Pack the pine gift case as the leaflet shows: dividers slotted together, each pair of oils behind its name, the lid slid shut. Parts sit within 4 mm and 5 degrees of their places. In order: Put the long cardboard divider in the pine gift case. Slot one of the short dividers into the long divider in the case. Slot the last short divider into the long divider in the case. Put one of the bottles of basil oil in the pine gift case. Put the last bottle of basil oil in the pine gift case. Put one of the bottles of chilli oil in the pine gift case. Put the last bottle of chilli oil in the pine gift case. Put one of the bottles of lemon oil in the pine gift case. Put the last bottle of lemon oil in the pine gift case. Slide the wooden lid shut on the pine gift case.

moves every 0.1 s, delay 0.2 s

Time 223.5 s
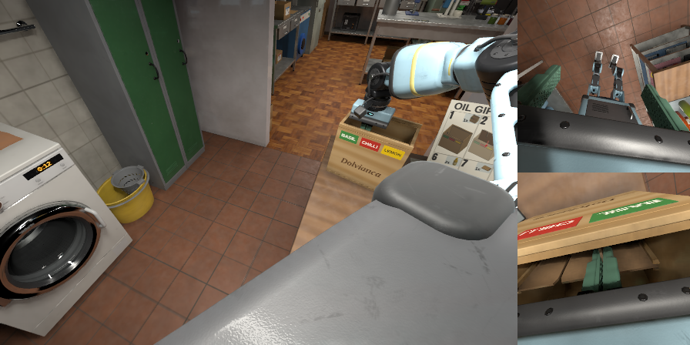C544 R583613403499600500419500559002e594529332 L421515294500600501584500555110e393498232 E467544

hold
hold
hold
R500500500500500500518
hold
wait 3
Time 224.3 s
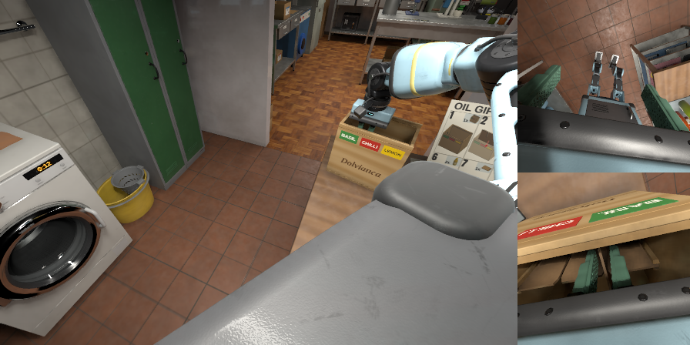C544 R583613403499600500419500559020e594528332 L421515294500600501584500555110e393498232 E467544

hold
R500486500
R501470499
R500456499
R501449499
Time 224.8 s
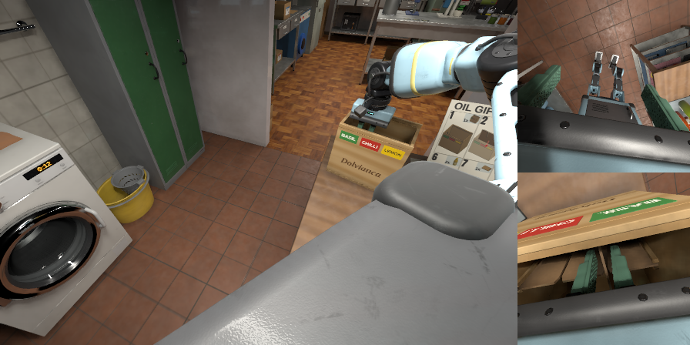C544 R583611403500600500419500559020e594527332 L421515294500600501584500555110e393498232 E467544

R500445500
R501446499
R503447497500501500500
R506449493500503500505
R516456482500507500500
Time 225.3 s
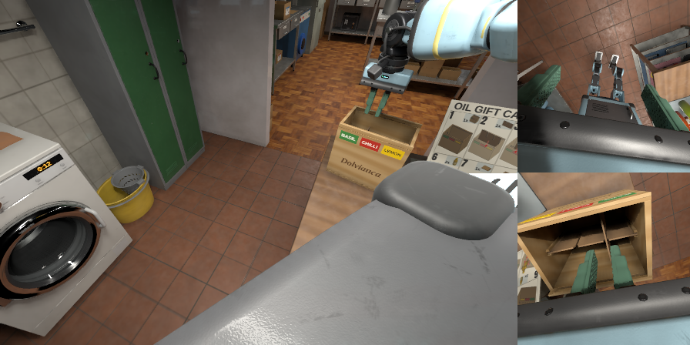C544 R584583403499600500419499559020e596517327 L421515294500600501584500555110e393498232 E467544

R526468472499511500500
R531483469499512500500e535506472
R530494470499512500500e535513473
R528501471499511500500e528506472
R528501470500511499500e522495469
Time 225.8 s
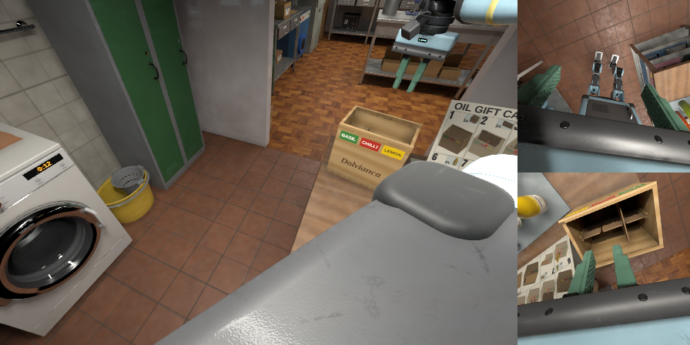C544 R593563392499600501428499570025e607512316 L421515294500600501584499555110e393498232 E467544

R529502468500512499500e520494468
R532500465500513500500e519494465
R536501462499515500505e516491461
R537503460499516500500
R537501459499515500503
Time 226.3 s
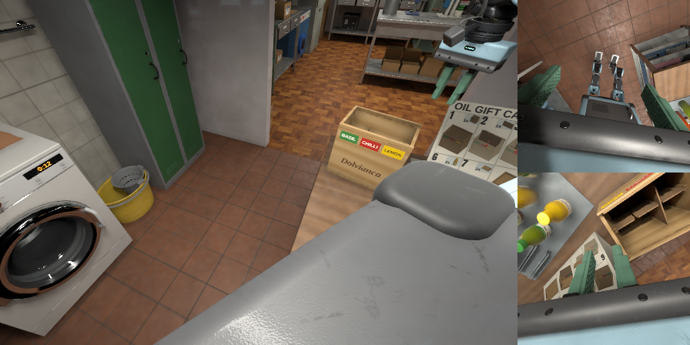C544 R609563375499600501446499584025e620512298 L421515294500600501584499555110e393498232 E467544

R537501459499515500500
R537501459499516500500
R537501460500515500500
R538501460500515500503
R537501460499515500500
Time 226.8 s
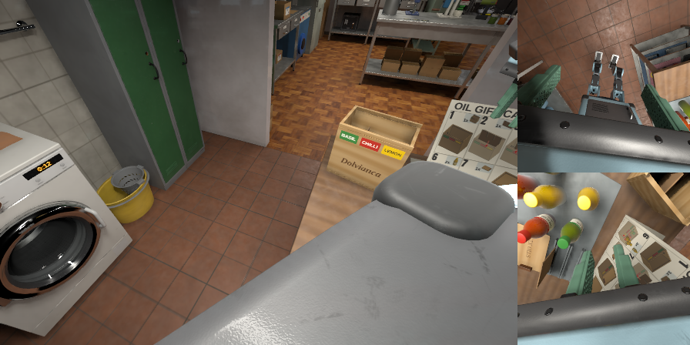C544 R630564353499600500473500596028e626506276 L421515294500600501584499555110e393498232 E467544

R537501460499515500500
R537501460500515499500
R537501460500516499503
R536501460499516500500
R536501460499515500500
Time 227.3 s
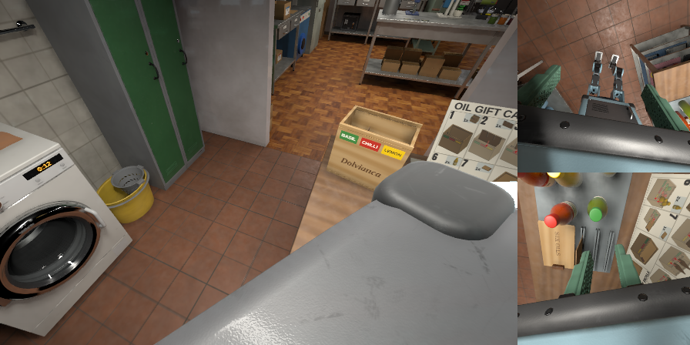C544 R650564332500600501501499600031e626505258 L421515294500600501584499555110e393498232 E467544

R535508461500514500500
R534517463500514500500
R526530472500511500500
R517543483500507499504
R509551492499503499500
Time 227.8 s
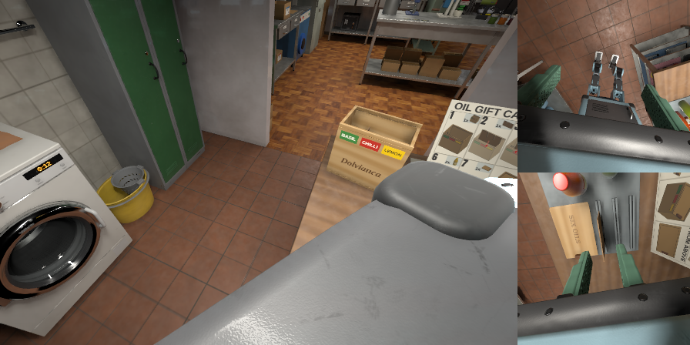C544 R670568310499600500529500596034e626508247 L421515294500600501584499555110e393498232 E467544

R503551498499501500497
R500544500
R499533500
R500519499
R500507500
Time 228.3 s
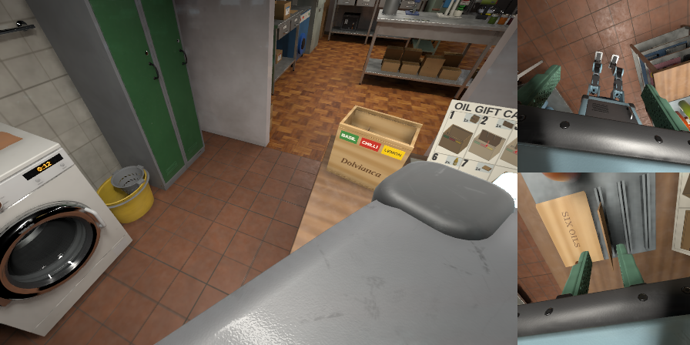C544 R675593306499600500536500593035e630518246 L421515294500600501584500555110e393498232 E467544

hold
hold
hold
hold
R500510500500499500488
R500521500501499500487
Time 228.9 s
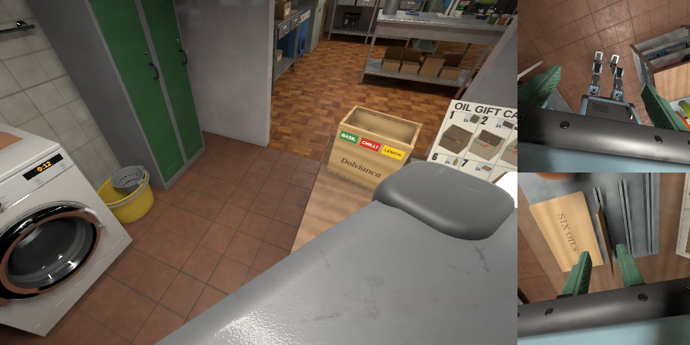C544 R675598306500600500536500593035e631520246 L421515294500600501584500555110e393498232 E467544

R500524500
R500522500
R500520500
R500517500
R500511500
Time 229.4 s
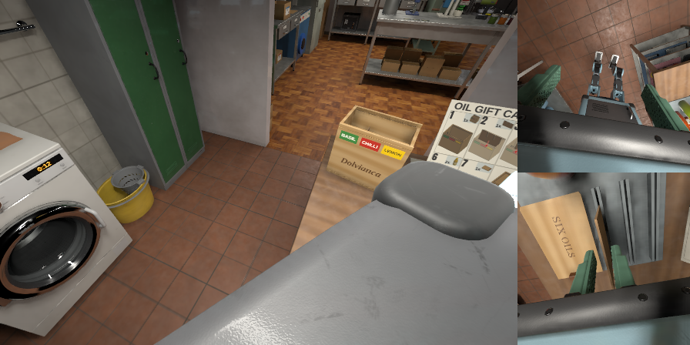C544 R675607306500600501535500594022e633524247 L421515294500600501584500555110e393498232 E467544

hold
hold
R500499500500500499478
hold
hold
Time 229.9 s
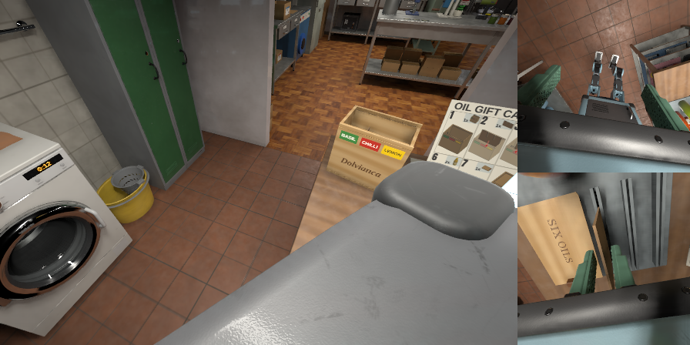C544 R675612306500600501535499594022e633526248 L421515294500600501584500555110e393498232 E467544

hold
hold
hold
R500486500
R500472500
R500463499e495486494
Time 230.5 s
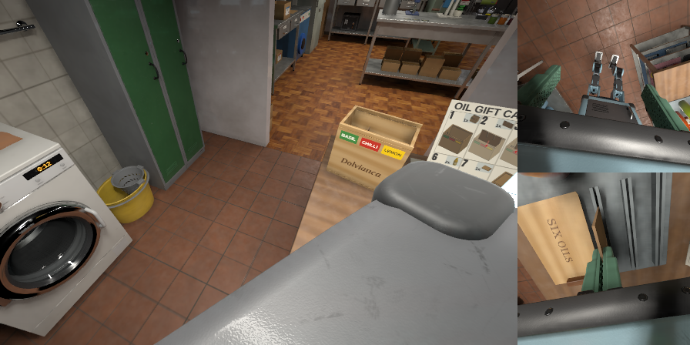C544 R675612306500600501535499594002e633526248 L421515294500600501584500555110e393498232 E467544

R499457500e494485494
R500452500e493482495
R500449500
R499447501
R497447503
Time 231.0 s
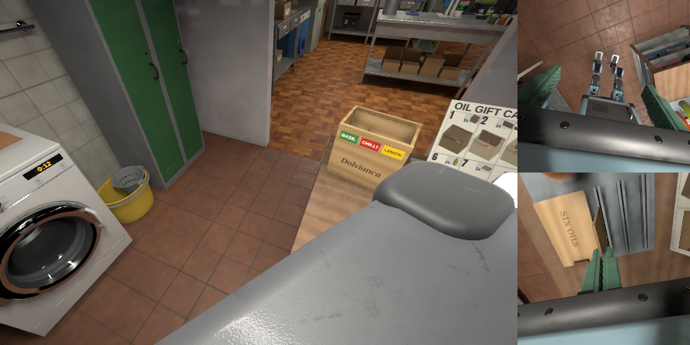C544 R675589306501600501535499594002e630517245 L421515294500600501584500555110e393498232 E467544

R491451510500496501500
R484457519500492501500
R476471528500488500500
R469485536500485500500
R465494540500483500500
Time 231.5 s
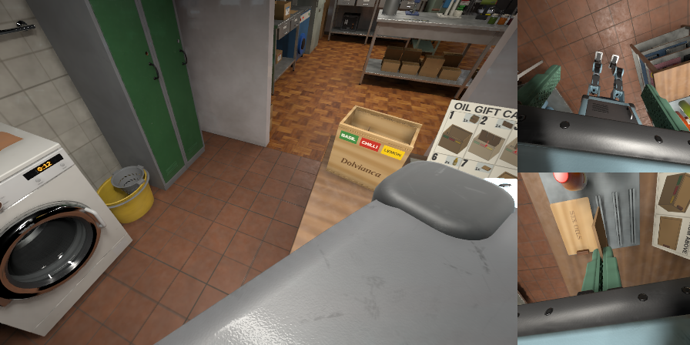C544 R670563312500600501527499596002e625506247 L421515294500600501584500555110e393498232 E467544

R465498541500483500500
R465500541500483500500
R465500541500483500500
R465500540500483500500
R465499540500483500500
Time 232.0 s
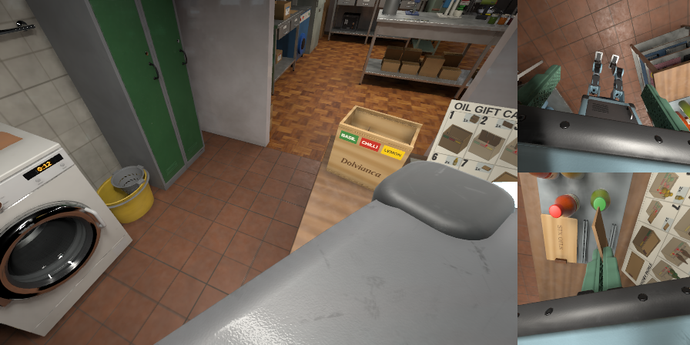C544 R650560333500600500495500600002e625503258 L421515294500600501584500555110e393498232 E467544

R464499540500483500500
R464500541500483500500
R465500541501483500500
R465499541501483501500
R465499540500483500500
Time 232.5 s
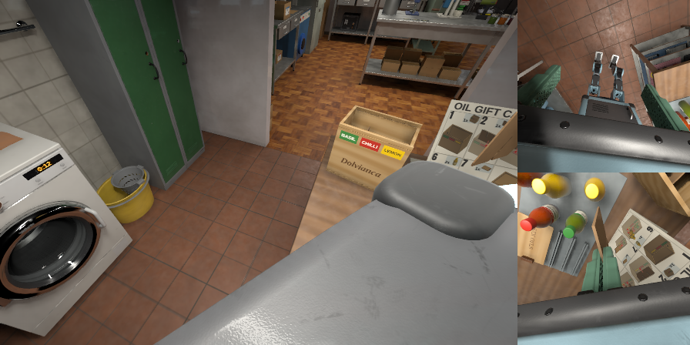C544 R631560355501600500464500593002e624504276 L421515294500600501584500555110e393498232 E467544

R464499540500483500500
R465499539500483500500
R467499538501484500500
R469500535501485500500
R470499533500486500500
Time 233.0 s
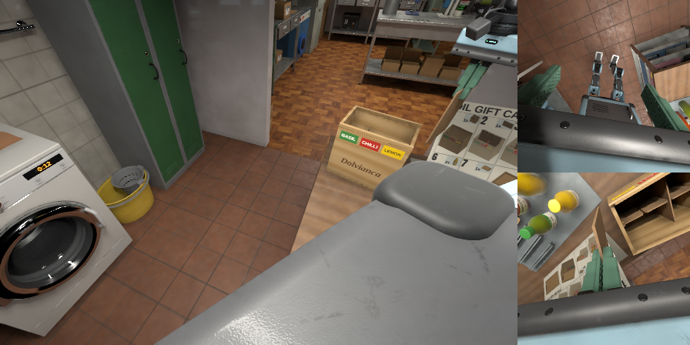C544 R611559376500600500436500577002e619509297 L421515294500600501584500555110e393498232 E467544

R473499530500488500500
R477499525501490500500
R484499517501492501500
R493499508
hold
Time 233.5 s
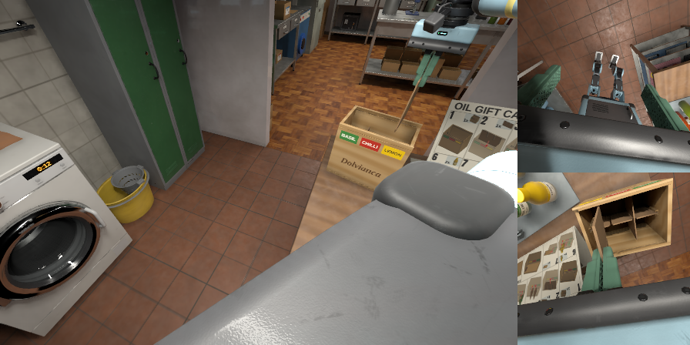C544 R598559392500600500420500560002e607510314 L421515294500600501584500555110e393498232 E467544

R500500500
hold
R500505500
R499514500
R499523501
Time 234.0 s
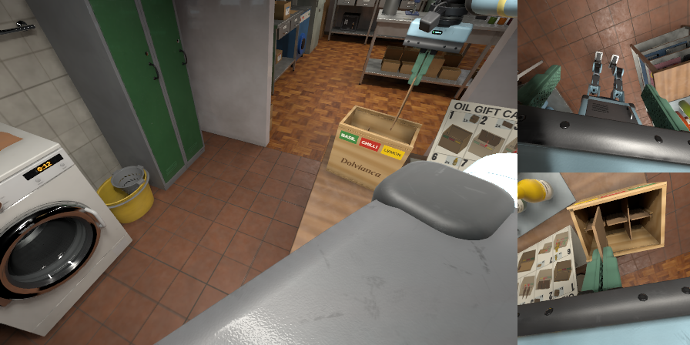C544 R596559393500600500419500559002e605509316 L421515294500600501584500555110e393498232 E467544

R500526501501500500500
R501527500
R500527500
R500527500
R500527500
